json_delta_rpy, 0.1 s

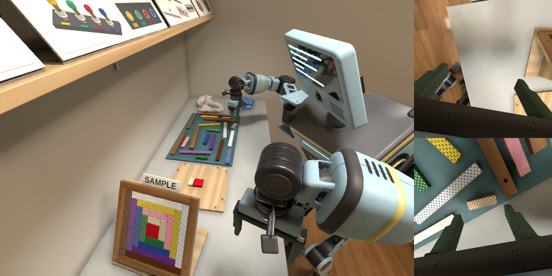R 212 -578 75, -1 0 -100, -79 -61 0, 68. L 580 210 226, 0 -1 -100, 60 -80 0, 110. Base. Camera 779 404 666, -30 -78 -55, -92 38 -3

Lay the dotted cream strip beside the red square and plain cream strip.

{"right": {"position": {"x": 0.0, "y": 0.1, "z": -8.0}}}
